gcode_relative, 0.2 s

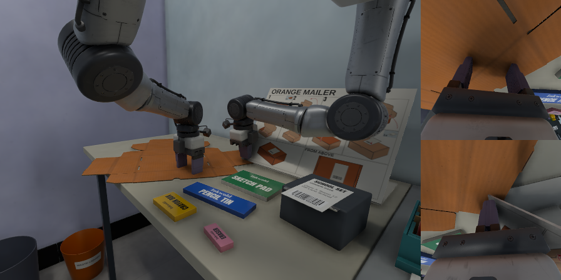R 364 -237 33, 1 -20 -98, -1 -98 20, 0. L 437 -37 16, 1 -2 -100, -100 -2 -1, 67. Base. Camera -85 368 260, 70 -67 -23, -69 -72 1

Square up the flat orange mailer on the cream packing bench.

T2 G91 G1 X3.9 Y11.3 Z0.0 A0.0 B0.0 C0.0 S67.5
M100 (base) 0.1 0.0 0.0
